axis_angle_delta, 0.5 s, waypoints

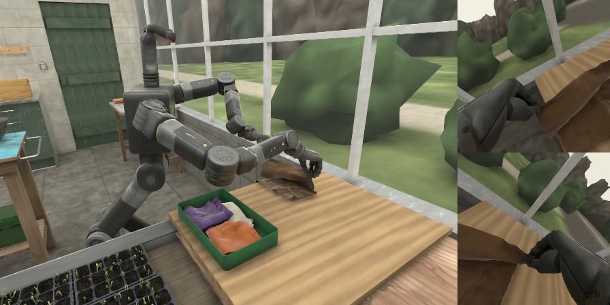R 628 -206 884, 18 6 -98, 94 30 19, 0, tips 15 40 126, 21 53 126, 4 50 127, -12 47 121, -28 49 110. L 508 18 888, 27 -16 -95, -90 -38 -19, 0, tips 14 -43 125, 22 -50 126, 4 -50 126, -13 -47 121, -28 -49 109. Base. Camera 203 -1178 1379, 9 93 -36, 99 -11 -4

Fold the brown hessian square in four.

right position: 3.9 1.8 1.2; rotation: -0.25 0.81 0.53 0.2; thumb: 0.1 1.5 -0.5; index: -0.1 -0.8 -0.3; middle: 0.1 -0.7 -0.3; ring: 0.0 0.0 0.0; little: 0.0 0.0 0.0
left position: 4.1 1.8 1.2; rotation: -0.61 -0.34 -0.71 2.5; thumb: 0.1 -1.1 -0.4; index: -0.1 0.7 -0.2; middle: 0.1 0.3 -0.2; ring: 0.0 0.0 0.0
base: 0.0 0.0 0.0
